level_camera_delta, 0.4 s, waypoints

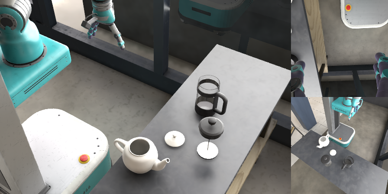R -142 724 971, 0 100 0, -83 0 56, 106, tips 0 -63 122, 10 62 123, -10 62 123. Camera 1519, -2 71 70, 100 2 0

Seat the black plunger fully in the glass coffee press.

R506502495500512500484t500512500i500488500m500488500
